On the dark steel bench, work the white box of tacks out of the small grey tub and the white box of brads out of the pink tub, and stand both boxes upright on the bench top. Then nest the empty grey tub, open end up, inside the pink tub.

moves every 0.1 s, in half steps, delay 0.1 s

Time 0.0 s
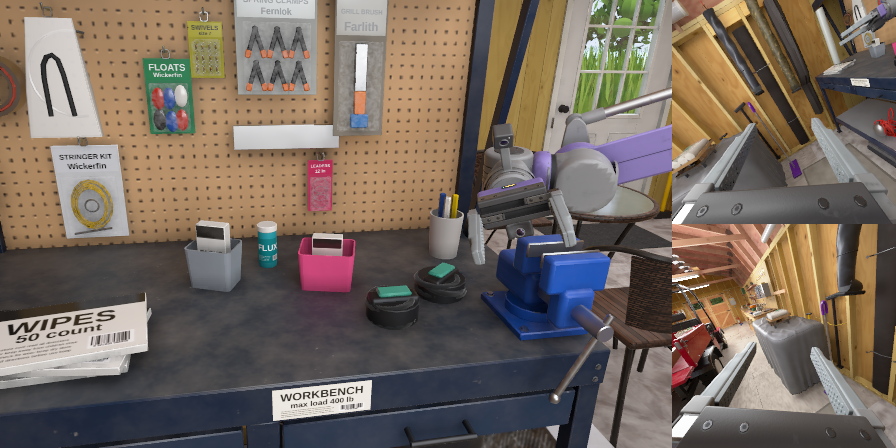C521 R545556374477507403410535524080e653519405 L651565297400507497500540591080e732523393

hold
R500492500 L500494500
R499476498e499480498 L499476498e498482501
R499460498e497458497 L499460496e497464499
R496454495498500501500e494448496 L496452495498500501500e495456498
R496460495e492450495 L496460495e494460500
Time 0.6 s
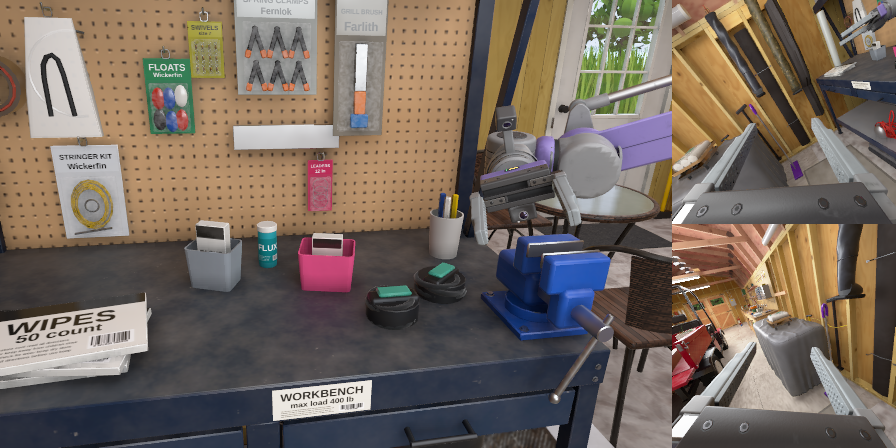C521 R545548374477506403410535524080e652512404 L651557297400506497500541591080e731517394

R501468502e492452495 L501468502500500500500e493464498
R504486505502500499500e492468496 L505486507502500499500e494476500
hold
R501504502
L504498505
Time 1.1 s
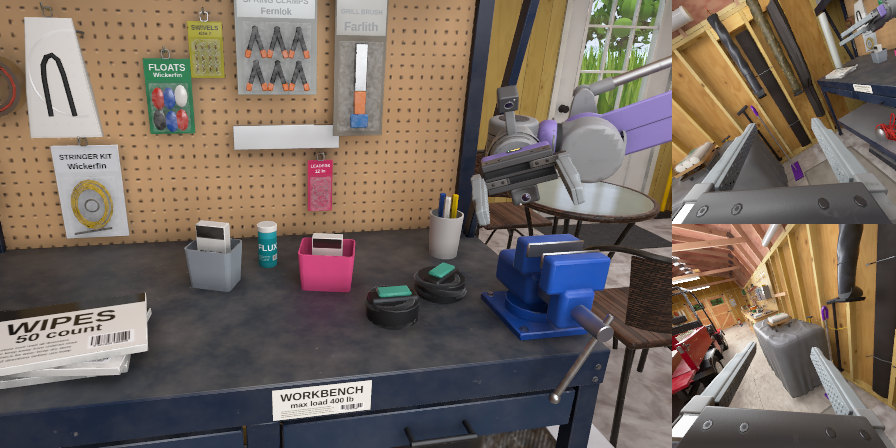C521 R545545374477507403410535524080e651505403 L651554297400507497500540592080e730512393

hold
hold
R486504507502504499500
R473510529506510498495
R454516553508518497500
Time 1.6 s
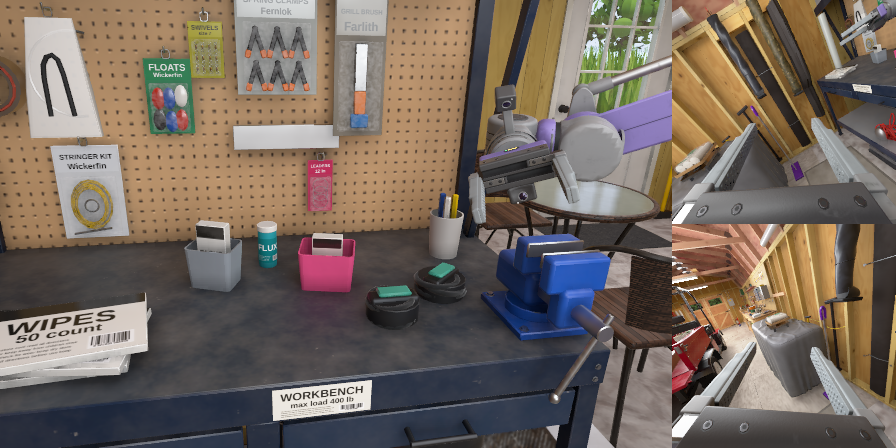C521 R542545377473509404411535528080e650505403 L651553297400507497500540591080e730512394

R436522569509524497492
R425526575512528493500
R422526578512530493496 L497500499
R424524582513530495500
R424524584513530495497
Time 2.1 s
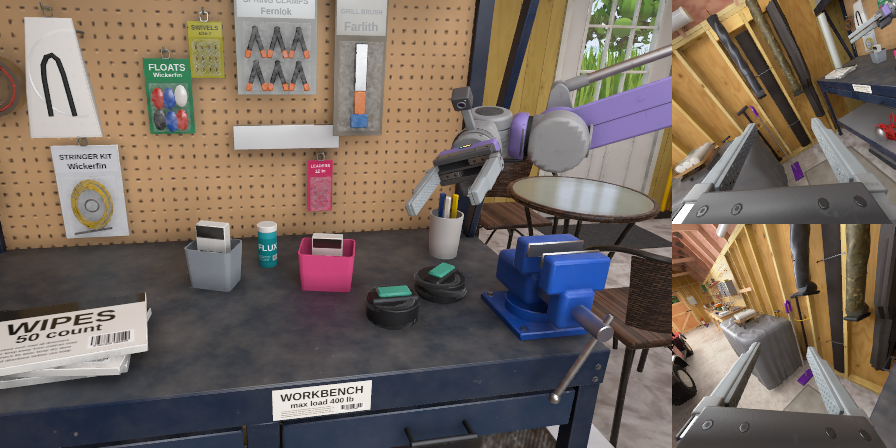C521 R523552397451520415423535553068e641506408 L651553297400507497500541591080e730512394

R425526581513530495500
R425526581513530495496
R425526581513530495500
R424524584513530495497
R424524584513530495500
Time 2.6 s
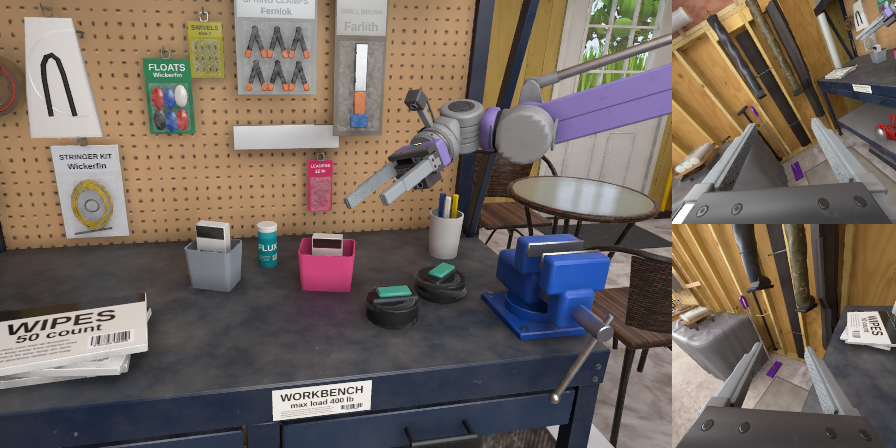C521 R502559420432532434442531575058e631508413 L651553297400507497500541591080e730512394

R426526583513530495497
R428526582513530495500
R427524585512530493496
R427524585512530493500
R429526584513530495497
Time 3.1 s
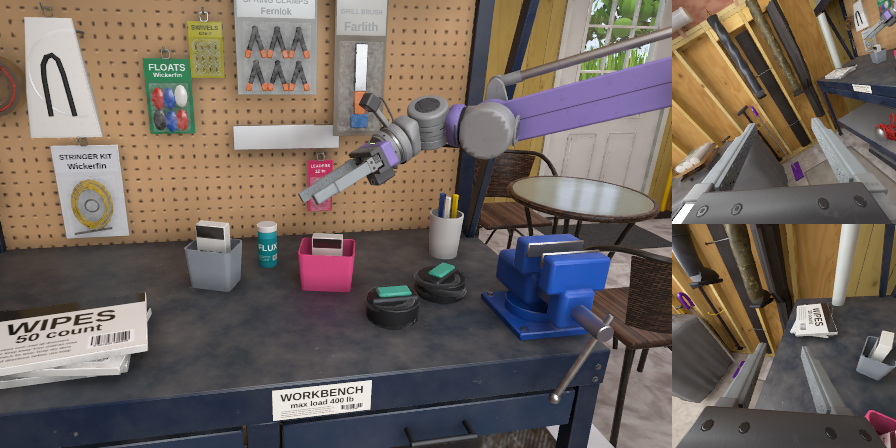C521 R482566443419543459467523591051e620513420 L651553297400507497500541591080e730512394

R429524584513530495500
R429524584513530495497
R428526582513530495500
R428528582513530495497
R429532580513532495500
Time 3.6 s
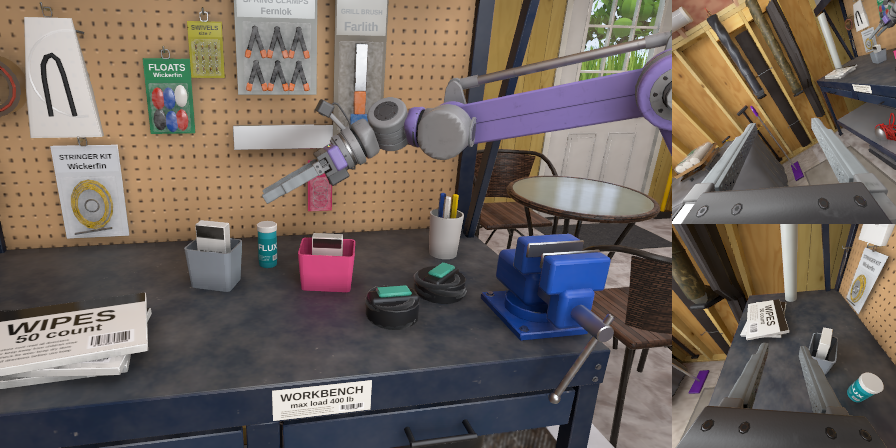C521 R462573466414550488494513599042e606521427 L651553297400507497500541591080e730512394

R431540573513532495500
R439544559513530495500
R448546545511526496500
R462542529509520497500
R476534515506514498500
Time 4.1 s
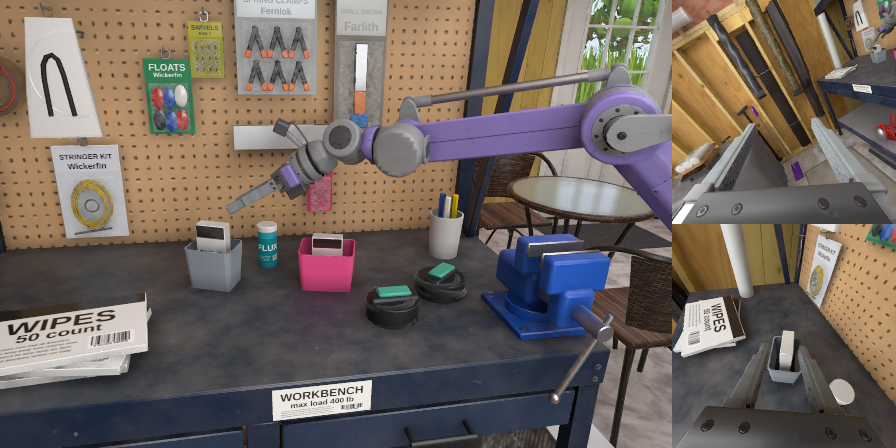C521 R447585481417553515519502598042e593534430 L651553297400507497500541591080e730512394

R488522507504508499500
R494508502
hold
hold
R498504501500500500497
R486516503
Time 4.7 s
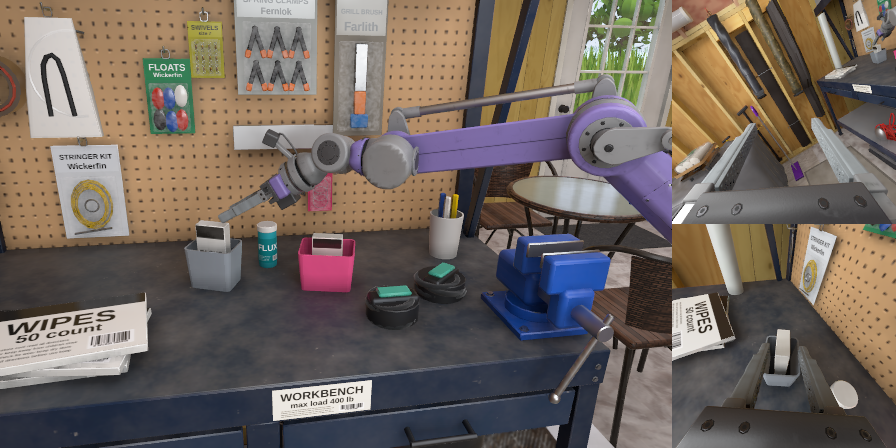C521 R445587482417553519522500598042e591536430 L651553297400507497500541591080e730512394

R472530504500498500495
R462540506
R458542507
R464534507
R476522505
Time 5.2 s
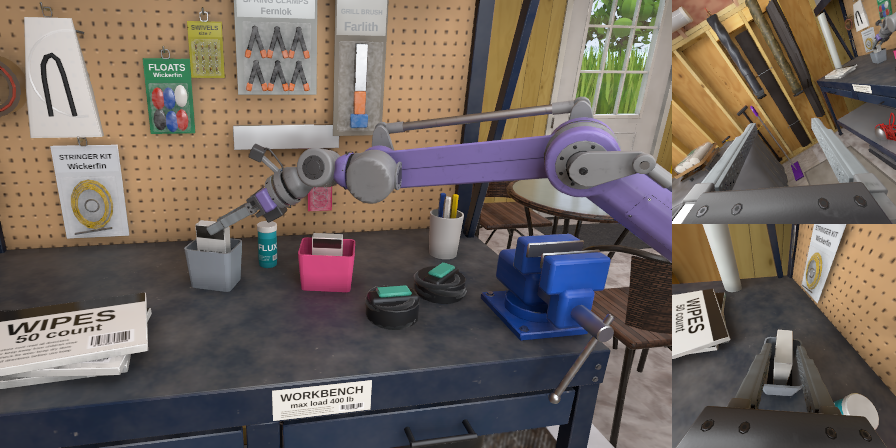C521 R436596484417553518521500598036e583549434 L651553297400507497500541591080e730512394

R488512502
hold
hold
R500498500500500500491
hold
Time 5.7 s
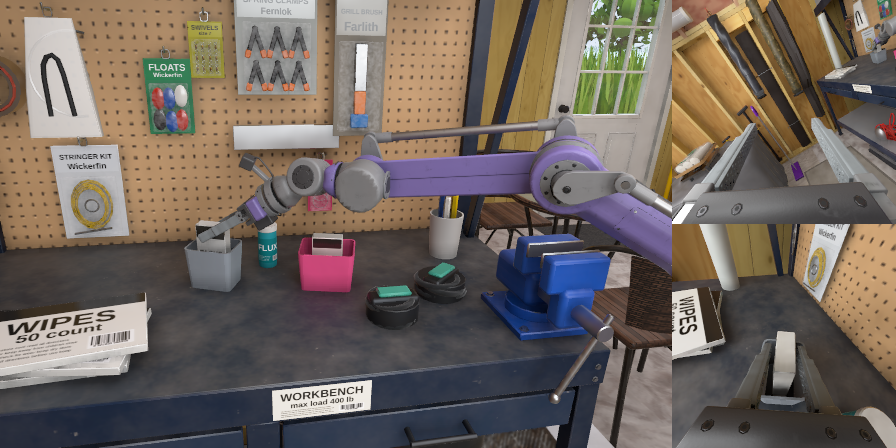C521 R434598484417553518521500598036e581552434 L651553297400507497500541591080e730512394

hold
hold
hold
hold
R500500500500500500497
hold
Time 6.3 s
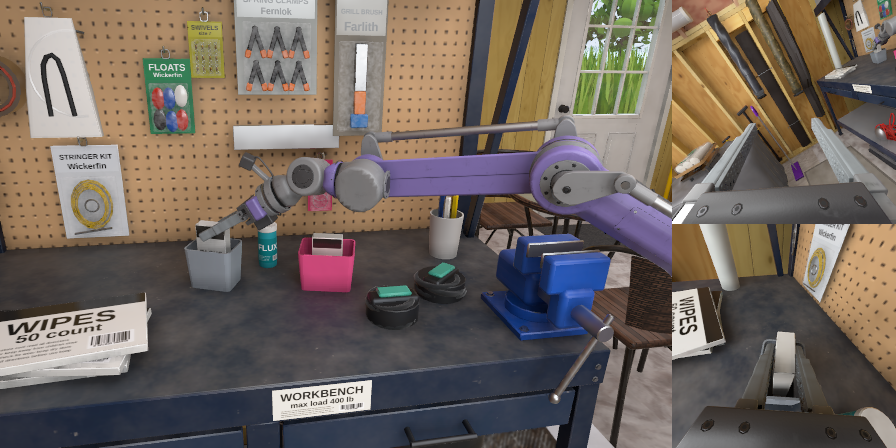C521 R434598484417553518521500598025e581552434 L651553297400507497500541591080e730512394

hold
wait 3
R502476499501498502500
R504450499501498504500
R508422499500498506500
R509404495501496508500
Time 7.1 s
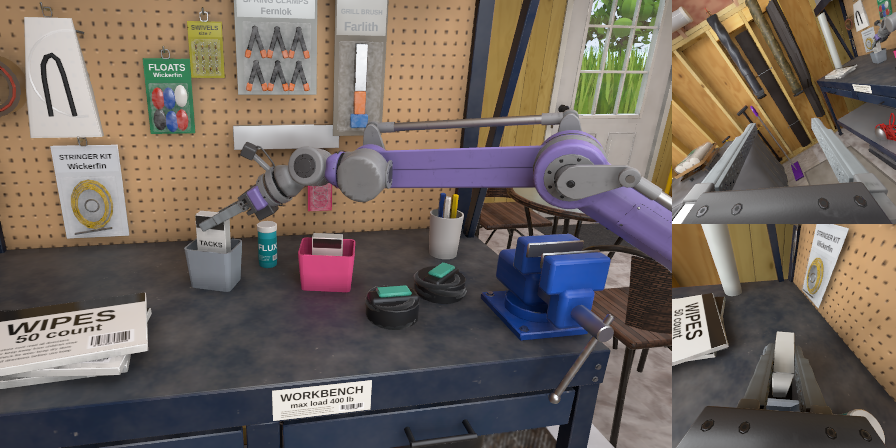C521 R435588484416551517520500598025e584548434 L651553297400507497500541591080e730512394

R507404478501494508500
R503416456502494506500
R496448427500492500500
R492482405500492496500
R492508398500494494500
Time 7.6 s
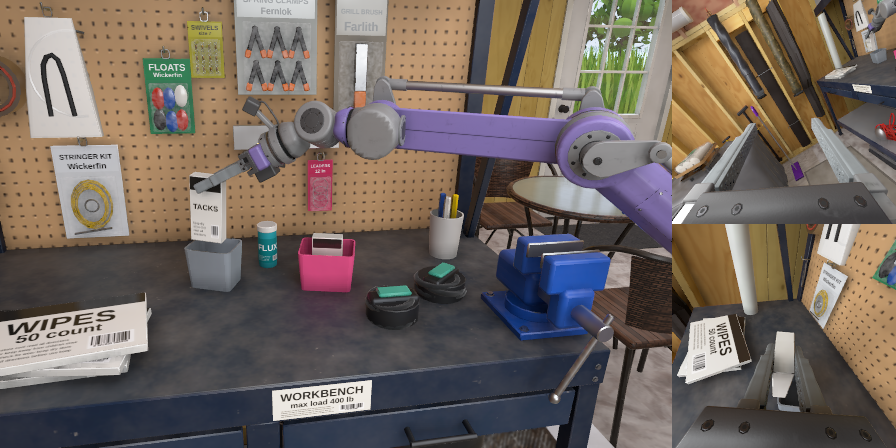C521 R435571472414549512514500599025e587540430 L651553297400507497500541591080e730512394

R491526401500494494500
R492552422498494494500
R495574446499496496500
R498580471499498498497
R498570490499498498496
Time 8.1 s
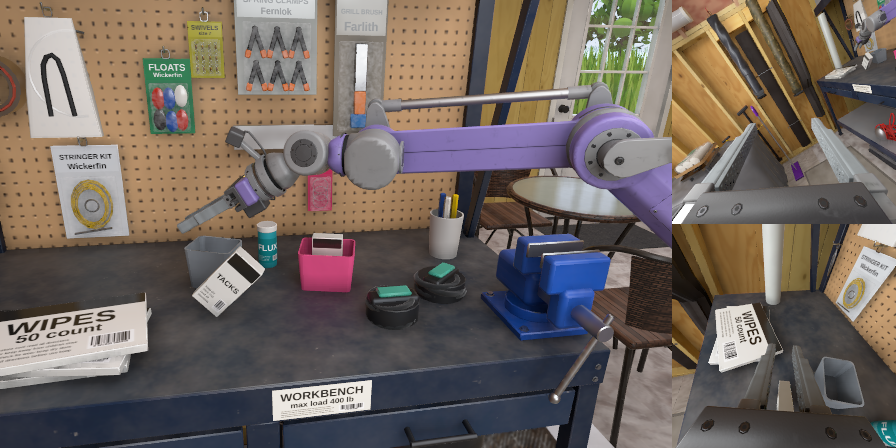C521 R434586450415553508510500600022e587539421 L651553297400507497500541591080e730512394

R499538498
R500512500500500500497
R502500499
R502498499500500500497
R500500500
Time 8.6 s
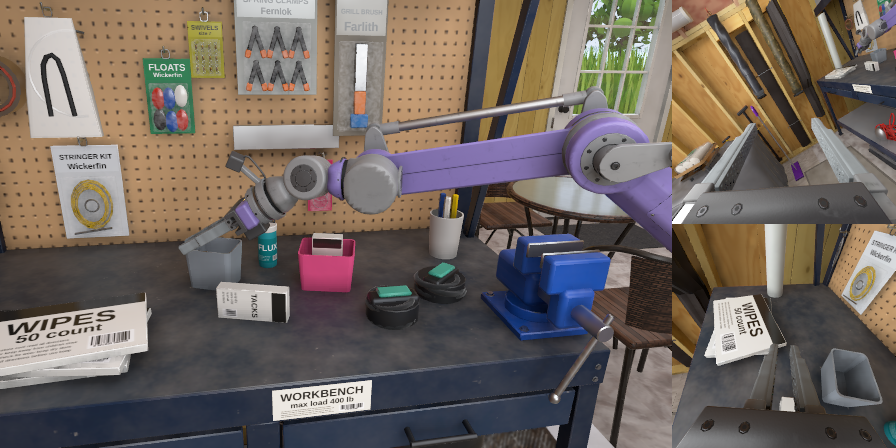C521 R434591450415553508509500600014e586539421 L651553297400507497500541591080e730512394

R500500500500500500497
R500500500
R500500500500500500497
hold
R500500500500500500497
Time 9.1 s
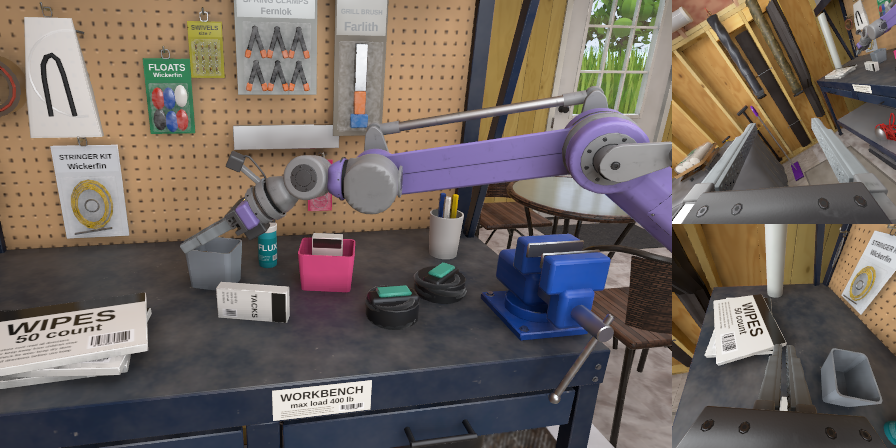C521 R434591450415553508509500600006e586539421 L651553297400507497500541591080e730512394

hold
R500500500500500500509
R515500501
R539500501501500502523
R568498500501502504500
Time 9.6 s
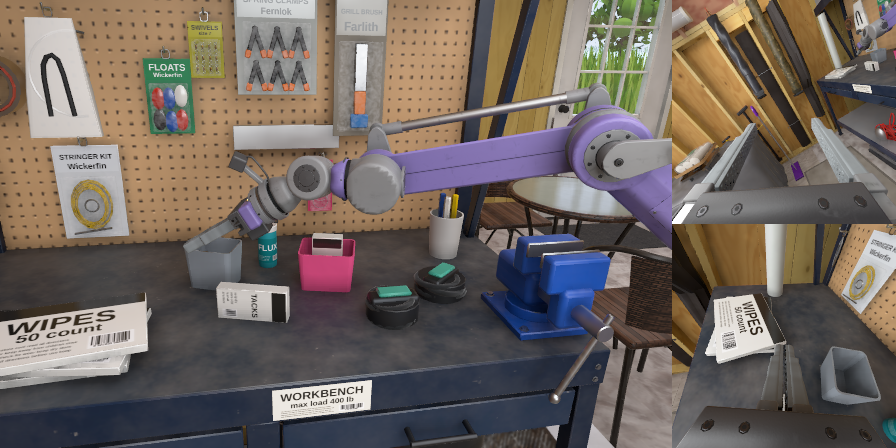C521 R437591450415552508509500600016e589536420 L651553297400507497500541591080e730512394

R592498500500502504521
R603506500500502504500
R601518501502502506507
R582532502502502506500
R556548503500502504500
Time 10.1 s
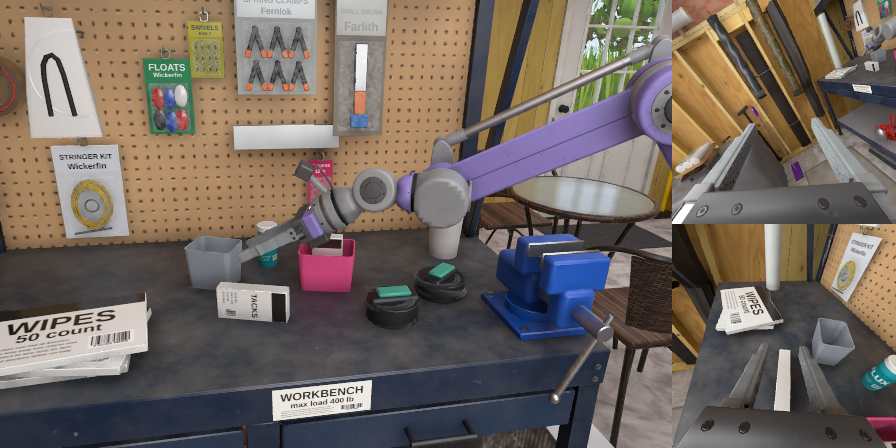C521 R463594450412547510511500599043e605521417 L651553297400507497500541591080e730512394

R529550502500502504500
R507542502
R498528501
R500512500
hold
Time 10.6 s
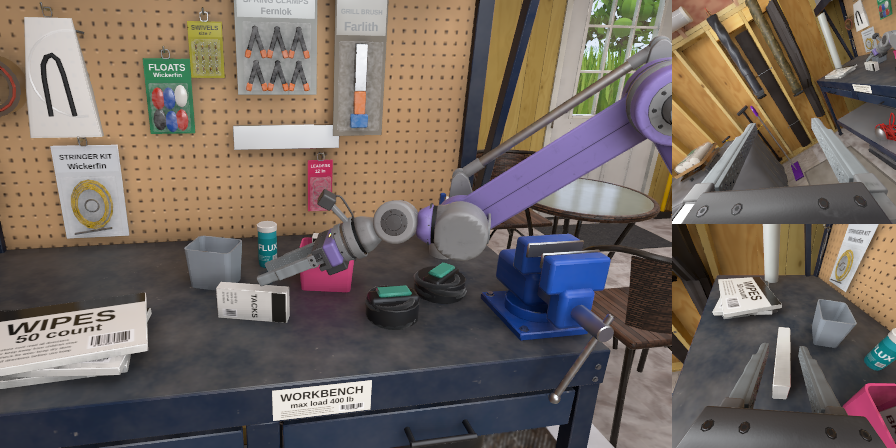C521 R466603451412545511512500599043e602523418 L651553297400507497500541591080e730512394

hold
R498502501500500500497
R494518500
R490534502500498500500
R486544503500498500496
R484548504500498500494
